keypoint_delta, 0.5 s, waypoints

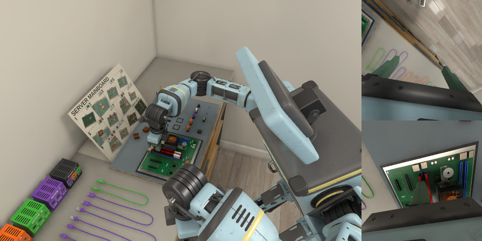R -98 874 733, -3 100 0, 33 1 95, 0. L 11 648 269, 0 100 0, 18 0 -98, 110. Base. Camera 947, 0 69 72, 100 0 0

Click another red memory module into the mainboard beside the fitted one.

R498504501505500500505500500 L499499500 B500500500
